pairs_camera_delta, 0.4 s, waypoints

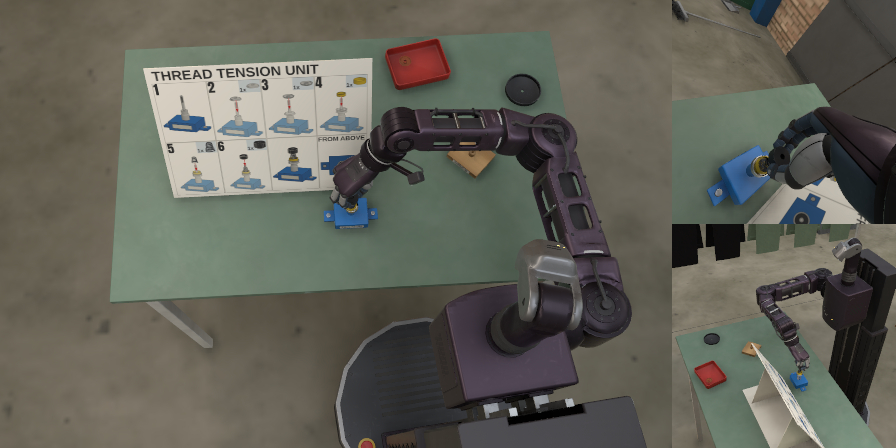R 33 -52 1261, 0 32 95, -88 45 -15, 17, tips 13 25 104, 20 54 105, 6 55 105, -8 35 48, -18 34 44. Base. Camera 1278, 0 -33 -94

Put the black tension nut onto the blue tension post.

position x=+0 y=+2 z=+6 grip=-15 thumb thumb_x=+2 thumb_y=+13 thumb_z=-4 index index_x=-1 index_y=-6 index_z=-2 middle middle_x=-1 middle_y=-7 middle_z=-2 ring ring_x=+0 ring_y=+0 ring_z=+0 little little_x=+0 little_y=+0 little_z=+0 | base forward=+0 left=+0 turn_left=+0.0
